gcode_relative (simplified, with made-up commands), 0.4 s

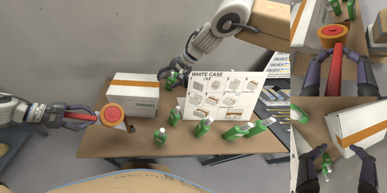R 482 -71 245, 18 37 -91, 26 87 41, 60, tips 0 -38 146, 0 38 147. L 286 251 192, 31 -67 -68, -94 -11 -31, 15, tips 0 16 146, 0 -15 146. Base. Head 4 48. Camera 96 8 564, 66 5 -75, 7 -100 0

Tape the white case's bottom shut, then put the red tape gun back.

T1 G91 G1 X5.7 Y-7.6 Z-9.6 A1.7 B8.5 C-13.8 S59.9
T2 G91 G1 X-5.2 Y-11.3 Z-15.8 A-2.7 B3.5 C3.2 S0.3
